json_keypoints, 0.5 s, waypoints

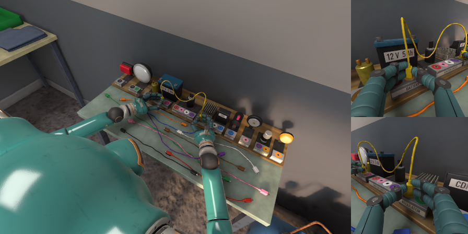R 569 -74 56, 84 54 -6, 54 -84 9, 6, tips 0 -12 144, 12 10 146, -12 12 146. L 569 154 57, 89 -44 -8, -45 -89 -9, 6, tips 0 11 144, 12 -11 146, -12 -13 147. Base. Camera 12 -221 729, 57 29 -77, 50 -86 5
{"right": {"points": [468.2, -138.5, 62.9, 562.3, -63.4, 54.5, 576.3, -85.2, 56.9], "thumb": [0.0, -12.0, 143.7], "index": [11.5, 10.5, 145.6], "middle": [-11.5, 11.8, 145.8]}, "left": {"points": [462.4, 207.3, 66.5, 563.7, 142.6, 56.1, 575.3, 165.4, 58.5], "thumb": [0.0, 10.9, 144.4], "index": [11.5, -10.6, 146.2], "middle": [-11.5, -13.1, 147.0]}, "base": [0.0, 0.0, 0.000]}

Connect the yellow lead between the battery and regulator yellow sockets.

{"right": {"points": [468.6, -139.4, 47.5, 564.4, -67.0, 38.0, 575.2, -83.8, 39.7], "thumb": [0.0, 7.8, 133.3], "index": [11.5, -6.4, 137.8], "middle": [-11.5, -6.2, 137.8]}, "left": {"points": [462.9, 206.9, 54.4, 565.6, 145.0, 42.8, 574.6, 162.8, 44.6], "thumb": [0.0, -7.3, 135.2], "index": [11.5, 5.0, 139.6], "middle": [-11.5, 4.9, 139.0]}, "base": [-0.1, 0.2, 0.000]}
